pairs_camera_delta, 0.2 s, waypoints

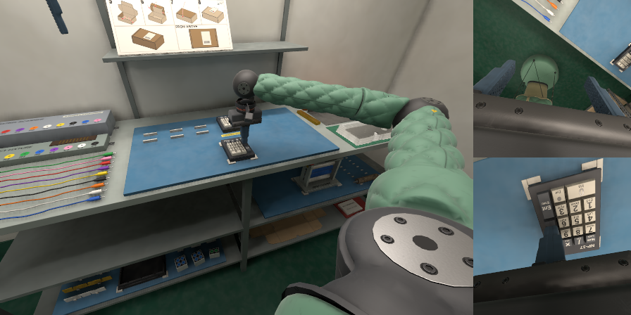R 30 -68 764, 0 80 60, -95 19 -26, 0. L -352 -206 315, 0 80 60, 77 -38 51, 110. Base. Camera 461, 0 -80 -60

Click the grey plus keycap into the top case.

R: position x=+0 y=+13 z=+9 rotation rx=-0.1 ry=+0.0 rz=+0.0 | L: position x=+0 y=+0 z=+0 | base forward=+0 left=+0 turn_left=+0.0
